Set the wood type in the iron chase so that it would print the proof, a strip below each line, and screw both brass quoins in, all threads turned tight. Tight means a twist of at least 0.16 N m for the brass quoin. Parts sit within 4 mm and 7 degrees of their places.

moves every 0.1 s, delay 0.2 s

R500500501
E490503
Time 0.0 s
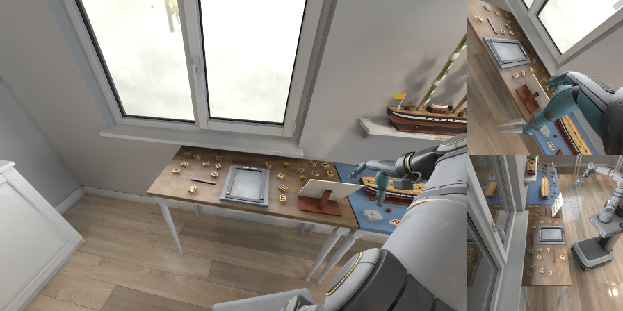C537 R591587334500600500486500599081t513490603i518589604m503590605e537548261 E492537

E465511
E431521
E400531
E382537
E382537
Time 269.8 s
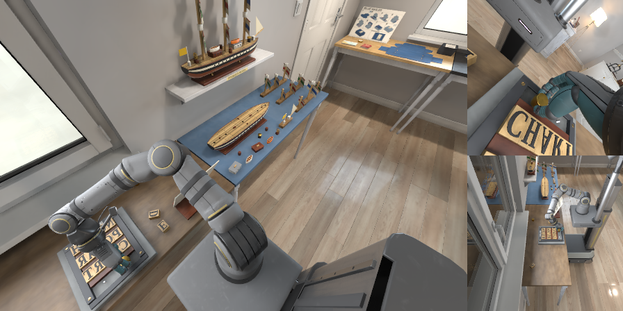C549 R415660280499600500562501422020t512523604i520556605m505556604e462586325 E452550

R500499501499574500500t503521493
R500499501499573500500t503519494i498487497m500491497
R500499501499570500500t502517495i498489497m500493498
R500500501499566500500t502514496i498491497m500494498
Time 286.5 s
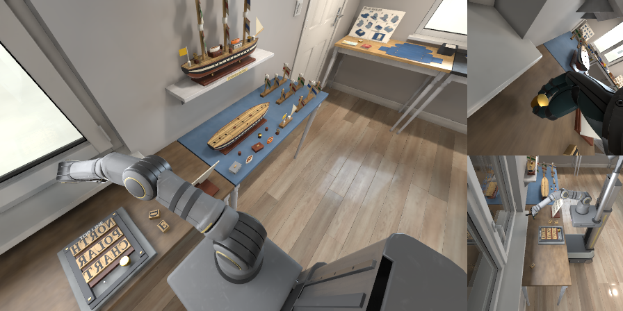C549 R393654350500600500562500579021t513521604i520555605m505555605e452587311 E452550

R512497411500476500500t501515496
R512499408499475500500
R512499408499474499500
R512500409499474499500
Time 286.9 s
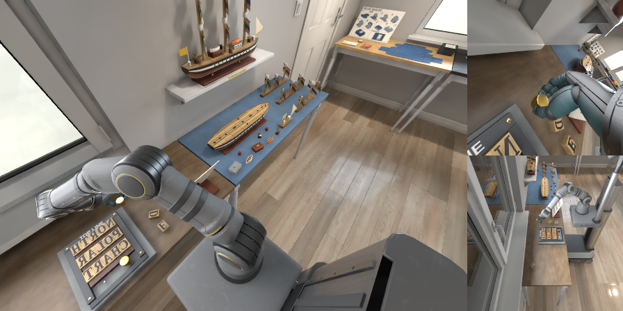C549 R396651324499600500540500592021t513521604i520554605m505555605e458570303 E452550

R512499409500475499500
R512499410500475500500
R511499416500477500500
R509499426499479500500
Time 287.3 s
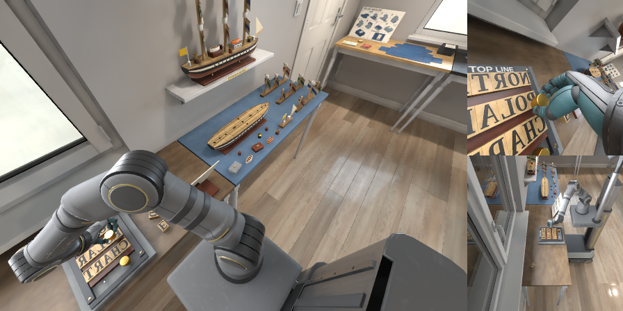C549 R400651294500600500511500599021t513521604i520554605m505555605e461563294 E452550

R507499444499484499500
R505499462499489499500
R503499480
hold
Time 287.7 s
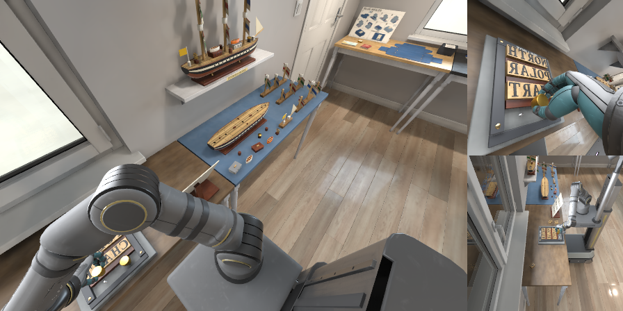C549 R403651270500600500489500599021t513521604i520554605m505555605e461562286 E452550

hold
hold
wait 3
R500509502500500501500
R499517503
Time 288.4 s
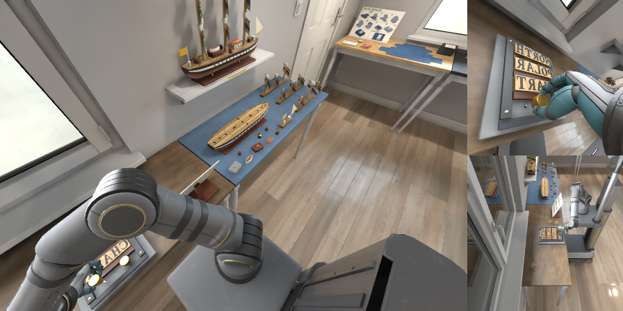C549 R403651266500600500485500599021t513521604i520554605m505555605e461562284 E452550

R499522503
R500519502
R500514501
R500509501
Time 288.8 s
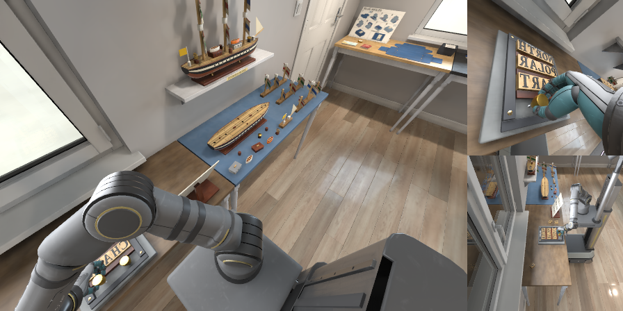C549 R403657267500600500485500599021t513521604i520554605m505555605e459564284 E452550

R500506501
R501503501500504500500
R501501502500522500500
R501501502500544500500m500493497
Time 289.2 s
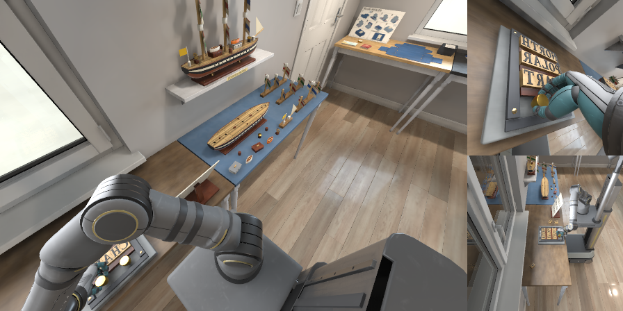C549 R403660267499600500485500599021t513521604i520554605m505555605e457566283 E452550

R501501501500560500500
R502501501500568500500t501516496i499493498
R502501500499570499500
R502501500499571499500
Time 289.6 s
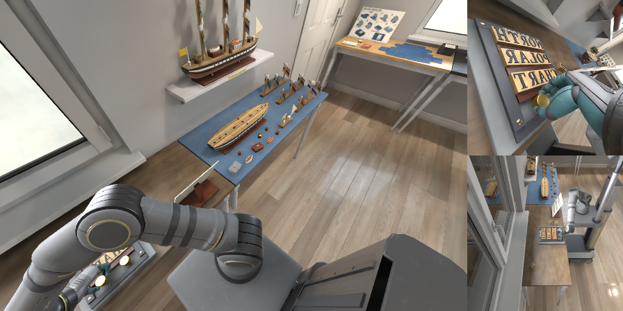C549 R403660267499600500532500595021t512521604i520554605m505555605e453572282 E452550

R501501500499571500500
R501501500500567500500e490525524
R501501500500548499500
R500501500499527499500
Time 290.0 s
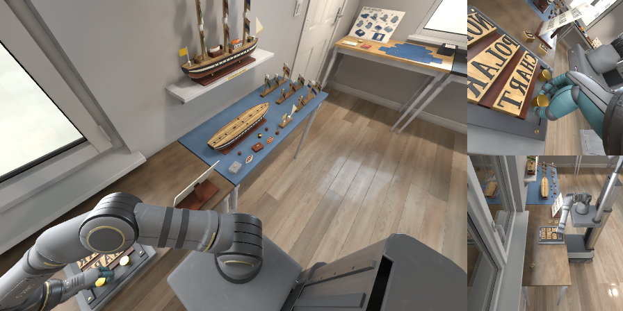C549 R403660267499600500590501543021t512521604i520554605m506555605e447582283 E452550

hold
Rt504516496
hold
hold
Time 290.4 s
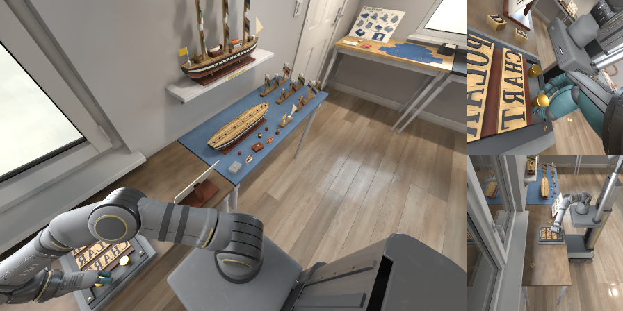C549 R403660267500600500599500512021t511521604i520554605m506555605e445586288 E452550

R500498500t501508498i499496499m500496499
R499496501t499500500i500499500m500499500e499502504
Rt499499500i500501500m500501500
R499496501t499498500i500501500m500501500
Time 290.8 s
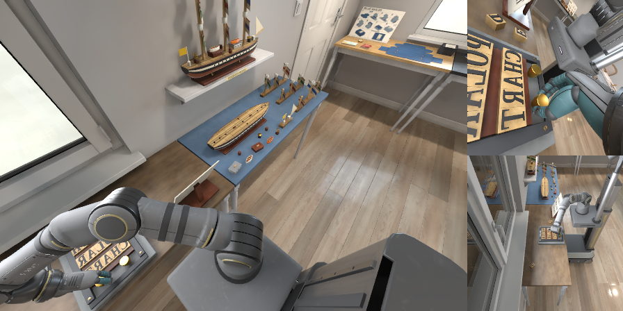C549 R403660266500600500599500512021t512521604i520554605m506555605e445586289 E452550

Rt500498500i500501500m500502500
R500498500500496500500t500497500i500502500m500502500
R500498500500476500500t500497500i500506499m500504499
R500498500500453500500t501498500i499506499m500504499
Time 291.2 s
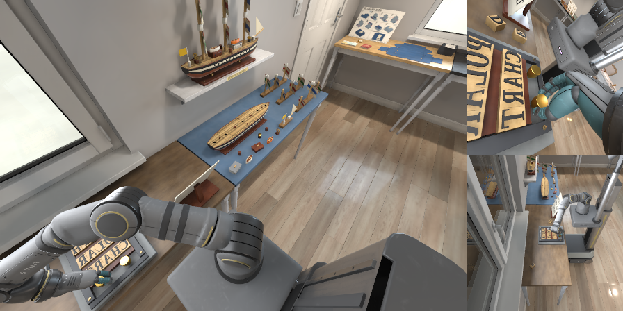C549 R403659267500600500599500512026t512519604i521557606m506558606e445587290 E452550

R501498500500435500500i499504500m500503500
R501498501501428500500
R501498501501425500500
R500499501501425500500
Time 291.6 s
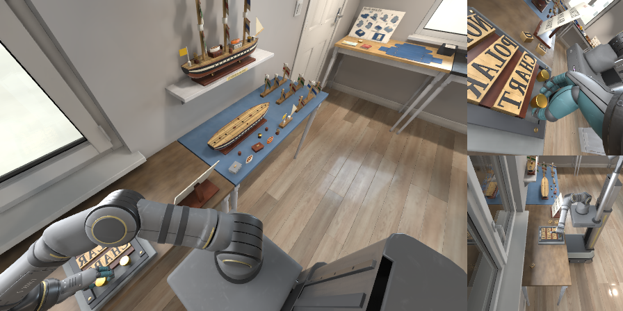C549 R403659266500600500581501559033t512517604i520563605m506562605e446584287 E452550

R500499501501424500500
R500499501500425500500
R501499500500425500500
R502499500501425500500
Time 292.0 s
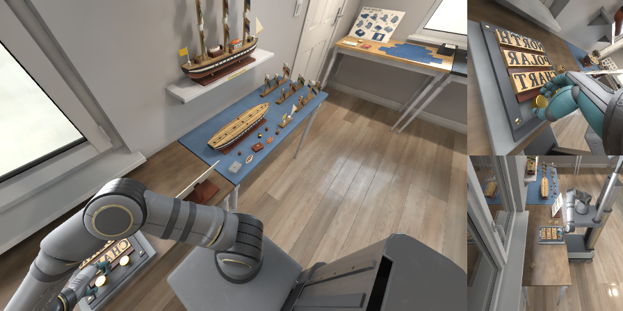C549 R403659267499600500508500600033t512517604i520563605m506563605e452574287 E452550

R502500500501425500500
R502500501501425500500
R502500500501425499500
R502500501500426499500
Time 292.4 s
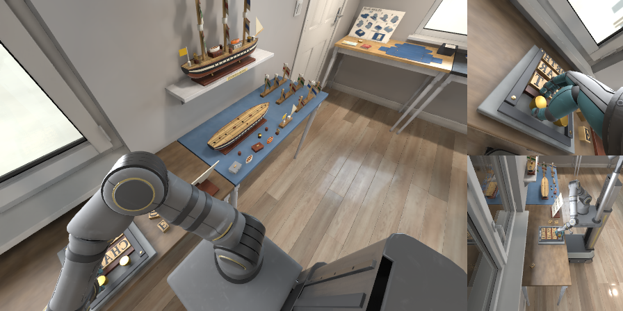C549 R402659267499600500429499571033t513517604i520563605m506563605e462562293 E452550

R502500501500426499500
R502500501500427499500
R501499501499428500500
R499498501499430501500
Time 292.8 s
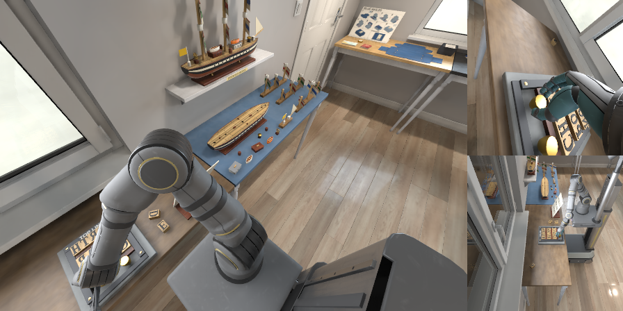C549 R403659266500600501400500494033t513517604i520563605m506563605e473555299 E452550

R499497501499431500500
R500499502500432500500
R501500503500430499500
R501501503500429499500e463532504
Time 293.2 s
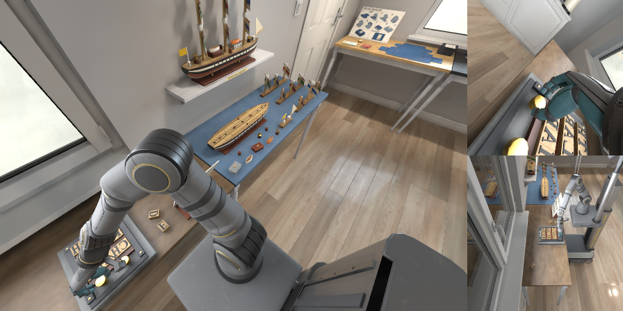C549 R402658266499600500436499424033t513517604i520563605m506563605e473555299 E452550

R501501503501427499500
R502500501501426499500
R502500501501425499500
R501500502501425499500
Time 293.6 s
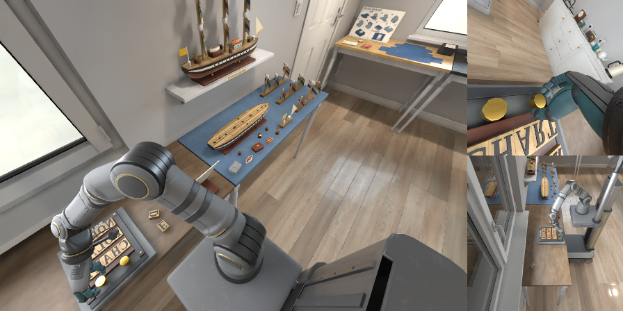C549 R403659266499600500512500401033t513517604i520563605m506563605e462565300 E452550

R500500501501425499500
R500500501501425500500t500503500i500497500m500497500
R501501500501425500500t500505500i500495500m500495500
R501502500501429499500t500505500i500495500m500495500
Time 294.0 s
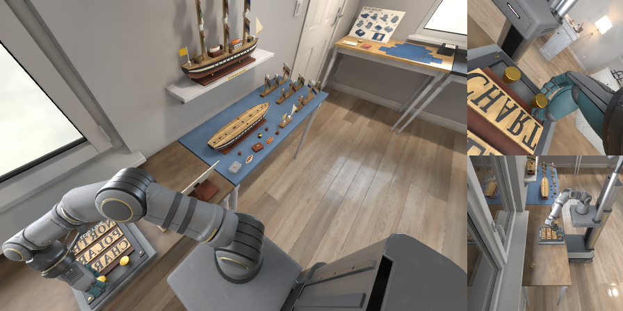C549 R403659267499600500583501445033t513517604i520563605m506562605e450578295 E452550

R501501499501449499500t500504500i500495500m500495500
R500500500500476499500t501500500i500499500m500499500
R500500500500514500500t501512497i500494499m499494498
R500500501500544501500t502524492i499489496m499489495e503495516
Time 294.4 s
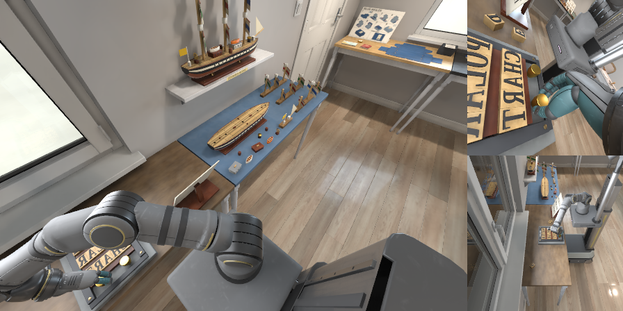C549 R403659267500600500599500514024t513521604i520557606m506558606e446584285 E452550

R500500501500565501500t502527489i498486495m499486494
R501499501499573500500t502524491i498488496m500488495
R500499500499576500500i498487496m500487495
R500499500499576500500t502522492i498488497
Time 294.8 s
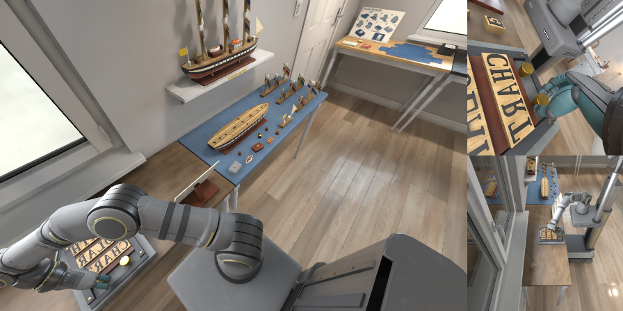C549 R403660267499600501595501468020t513524604i520556605m505557605e447583289 E452550

R500499500499576500500t502520493i498489497m500489496
R500499500499576500500t501518494i499490497m500490497e536459515
R500499500499575500500t500517494i499491497m499491497
R500499501499574500500t499515496i499492498m499493498
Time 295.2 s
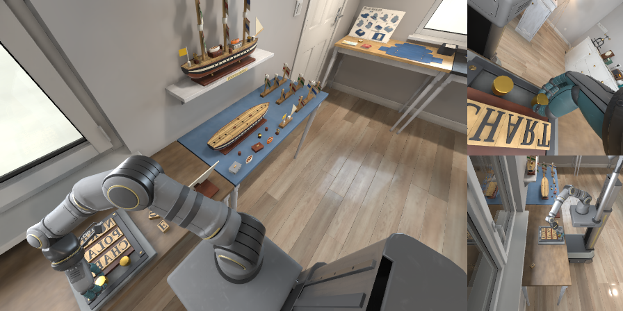C549 R403660266499600501537501407020t514523604i520556605m506556605e454573299 E452550

R499499501499572501500t499515496
R499499501499570501500t499514496i499494499m500494498
R498500501500569501500t500513496m500495498
R500501501500569500500t499513497i499496499m500496499
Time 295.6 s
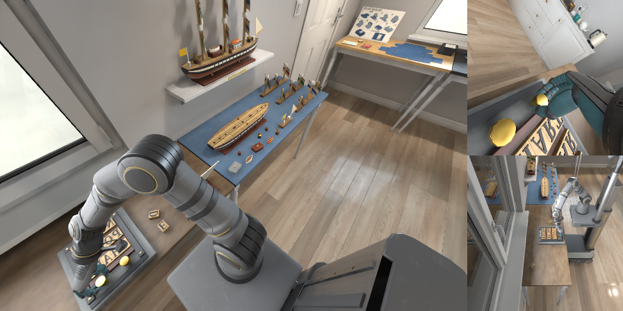C549 R403660266500600500456500410021t513522604i520555605m505555605e466560301 E452550

R501501502500570499500t500512497m500497499e510500514
R501500502500571499500i499497499m500499499
R500500501500572500500m500497499e486507493
R499499500500573501500t501513497i498494499m500495499
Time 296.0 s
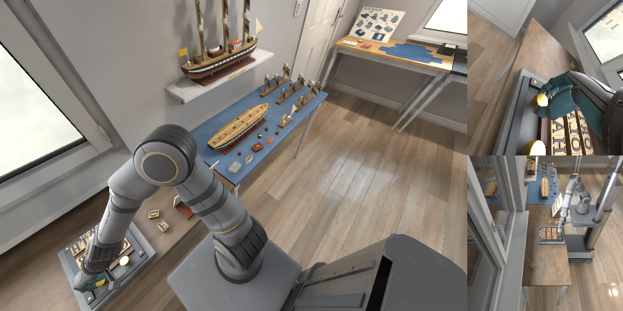C549 R403660266500600500405500469021t512522604i521556605m505556605e474556303 E452550

R499499500500574501500t502515496i498493498m500494498
R499500500500574501500
R499500500500575500500t502515496m500496498
R499500500501575500500t502514496i499495498m500497499
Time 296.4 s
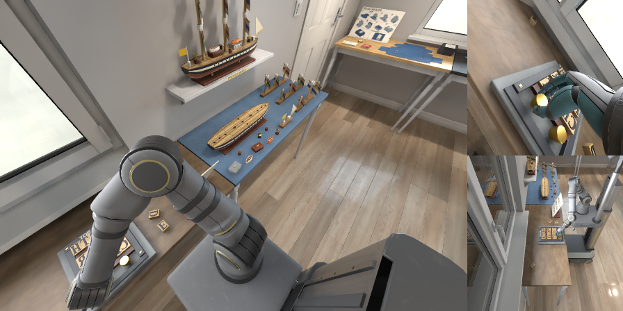C549 R403660267500600499414500550021t512522604i520555605m505555605e468558299 E452550

R499500500500575500500
R499500500500575500500i499495499
R499500500500575500500t503517496m500496499
R499500500500575499500t503517495i499494498
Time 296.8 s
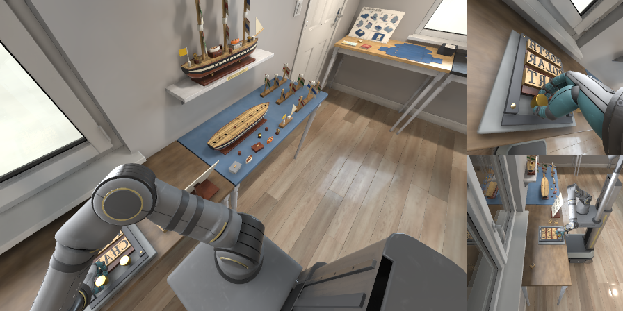C549 R403660267499600499481500598021t512521604i520555605m505555605e456568291 E452550

R499500501500575500500
R499500501500575500500t503515496i499494498e483536503
R499500501500575500500t503514496
R499500501500572500500t502511497i499496499m500497499
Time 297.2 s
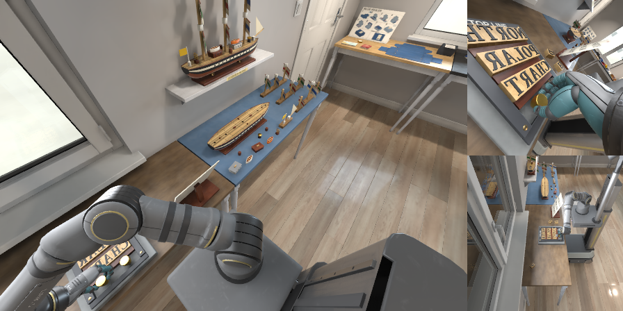C549 R403660267499600500562500578021t511522604i520555605m505555605e448580287 E452550

R499500501500552500500t501504500i500499500m500499500
R499499501500529500500t500499500i500501500m500501500
Ri500501500m500501500
Rt501499500i500502500m500502500
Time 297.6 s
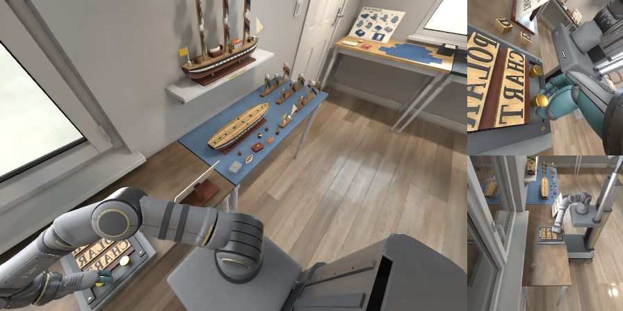C549 R403660266500600501599500517022t511521605i520556605m505556605e445588290 E452550

R499500501t501498500i500503500m500502500
Rt501496500i500504500m500504500
Ri500503500
Rm500503500
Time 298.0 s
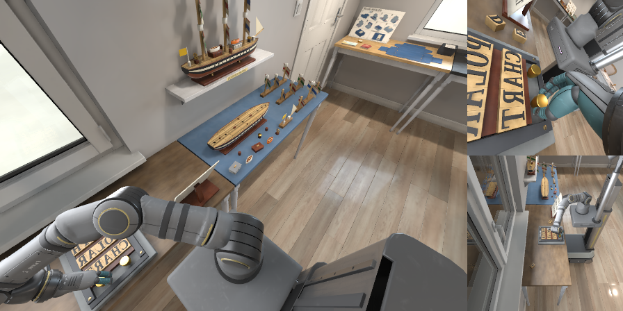C549 R403660267500600501599500512026t511519605i520558605m505558606e445588291 E452550

R500499500499488500500i500501500
R500497500499465500500t501500500i500501500
R500496500499444500500
R500497500500432501500
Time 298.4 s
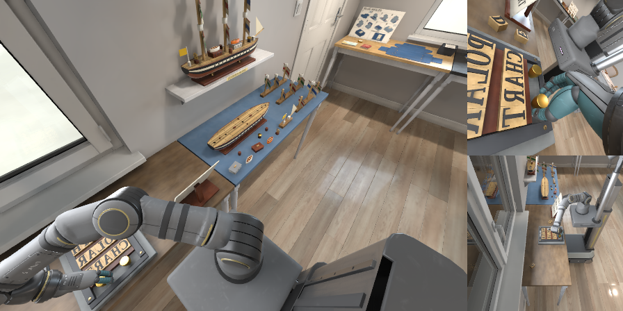C549 R403660266500600500598500518033t512516604i520561605m505562606e445588291 E452550

R501498500500428501500
R501498500501427501500
R501498501501427500500
R500499501501427500500
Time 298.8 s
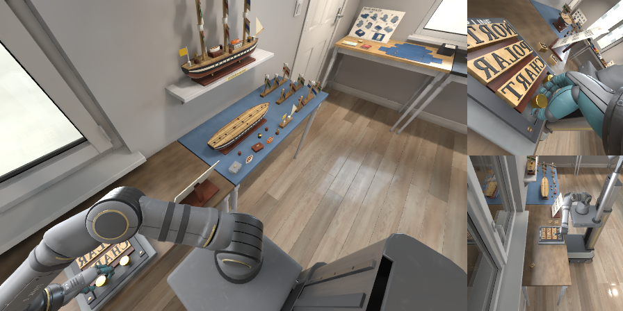C549 R403659266499600499560501580033t512516604i520562605m505562606e447583288 E452550

R500499500501427500500
R501499500500427500500
R502499500500427500500e533468525
R502500501500427500500
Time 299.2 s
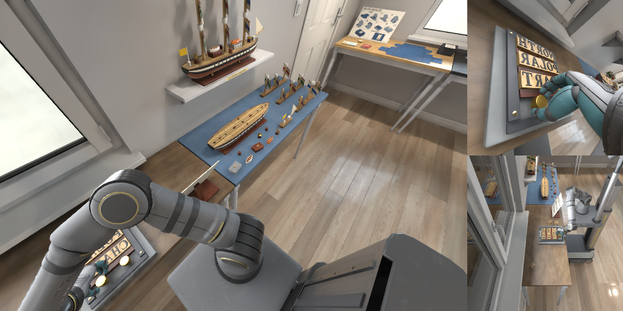C549 R402659266499600500481500598033t513516604i520562605m505562606e453571290 E452550

R502500501501427500500
R502500501501427500500
R502500501500428500500
R502500501500429500500e527491523
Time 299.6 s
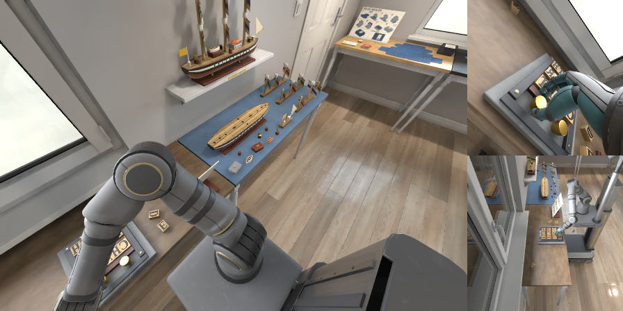C549 R402659266500600500414500551033t513516604i520562605m505562606e465561299 E452550

R501500501499437500500
R501500501499449500500
R499499501499461501500
R498497500499466501500
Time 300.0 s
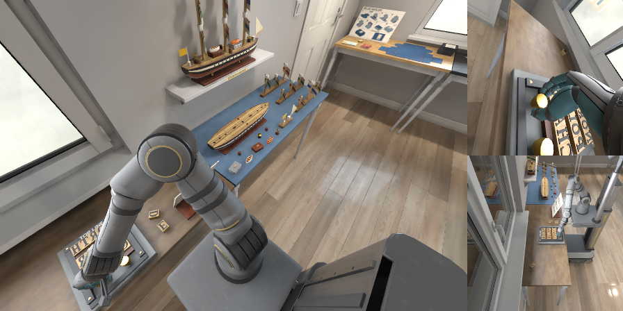C549 R403659266500600501403500476033t513516604i520562605m505562606e474557305 E452550

R498496500499462501500
R499497501499455500500
R500499501500448500500
R501501502500443500500
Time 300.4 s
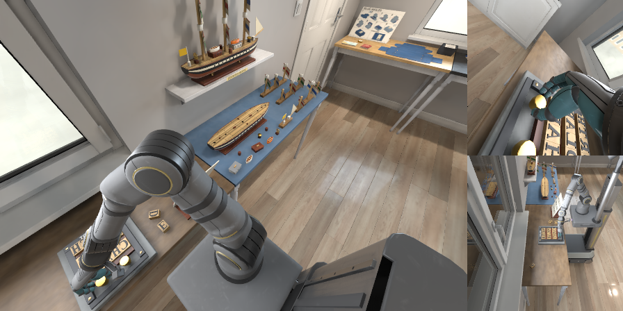C549 R403659266499600500418499443033t513516604i520562605m505562606e474554297 E452550

R501501501501437500500
R502500502501433499500
R501500502501430499500
R501500502501429499500e463538491
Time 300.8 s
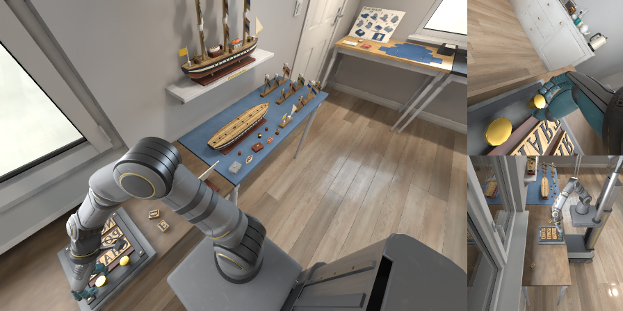C549 R402659266499600499477499403033t513516604i520562605m505562606e466560298 E452550

R501500502500428500500
R501500501500427500500
R501500501500427500500
R501500500501427500500t500503500i500498500m500497500
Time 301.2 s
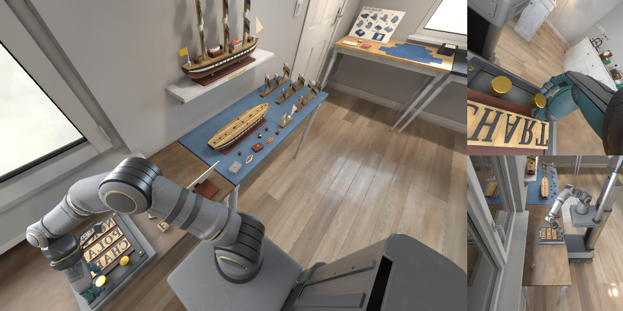C549 R403659266499600500547500411033t513516604i520562605m505562606e455572297 E452550

R501501500501428500500t500505500i500496500m500494500
R500501500501432500500t500505500i500496500
R500501500501451500500t500505500i500496500m500495500
R500500501501476500500t500501500i500501500m500498499
